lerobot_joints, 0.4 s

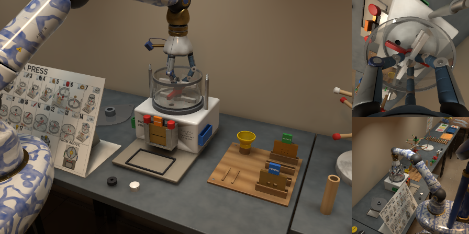R joints 32 47 -8 61 5 74 -25, 523 -346 216, -5 1 -100, 97 -25 -5, 24, tips 0 -22 145, 16 10 145, -17 10 145. Torso joints 571. Base. Camera -490 -583 654, 85 21 -48, 23 -97 -2
{"j1.pos": 31.8, "j2.pos": 47.2, "j3.pos": -8.5, "j4.pos": 61.4, "j5.pos": 4.9, "j6.pos": 74.5, "j7.pos": -24.9, "grip.pos": 17, "thumb_x.pos": 0.0, "thumb_y.pos": -21.9, "thumb_z.pos": 145.4, "index_x.pos": 15.5, "index_y.pos": 9.6, "index_z.pos": 144.6, "middle_x.pos": -16.8, "middle_y.pos": 10.1, "middle_z.pos": 144.9, "t1.pos": 570.7, "forward.pos": 0.0, "left.pos": 0.0, "turn_left.pos": 0.0}

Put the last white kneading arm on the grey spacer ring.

{"j1.pos": 31.8, "j2.pos": 47.1, "j3.pos": -8.5, "j4.pos": 61.3, "j5.pos": 4.9, "j6.pos": 74.6, "j7.pos": -25.0, "grip.pos": 21, "thumb_x.pos": 0.0, "thumb_y.pos": -25.5, "thumb_z.pos": 145.3, "index_x.pos": 18.0, "index_y.pos": 11.3, "index_z.pos": 144.3, "middle_x.pos": -19.7, "middle_y.pos": 11.5, "middle_z.pos": 144.9, "t1.pos": 570.7, "forward.pos": 0.0, "left.pos": -0.1, "turn_left.pos": 0.0}
